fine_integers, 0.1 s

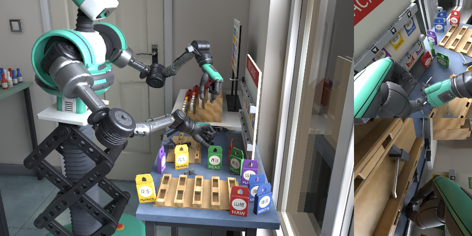R 535 28 18, 70 -13 -70, 18 98 0, 0, tips 15 39 124, 17 54 125, 6 43 71, -10 40 63, -21 39 57. L 506 70 219, -23 -17 -96, -85 52 10, 18, tips 15 -24 124, 15 -70 126, 6 -43 75, -10 -40 66, -21 -39 59. Base. Camera 528 -1213 583, -11 94 -33, 99 11 0
53498,2781,1778,2053,23364,-931,0,1504,3861,12418,1697,5383,12546,597,4336,7102,-982,4005,6313,-2081,3920,5671,50627,6966,21870,14118,-24814,581,1783,1493,-2363,12438,1515,-6967,12573,645,-4325,7452,-981,-3998,6605,-2116,-3871,5930,0,0,0

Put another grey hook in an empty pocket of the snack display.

53451,2719,4811,1355,22083,-1872,0,1592,4817,12106,1831,4419,12189,596,4333,6880,-985,4006,6089,-2081,3920,5471,50961,4999,22388,13532,-26928,-1876,1814,1511,-2333,12437,1503,-6986,12571,641,-4320,7455,-989,-4041,6557,-2089,-3865,5918,5,5,0
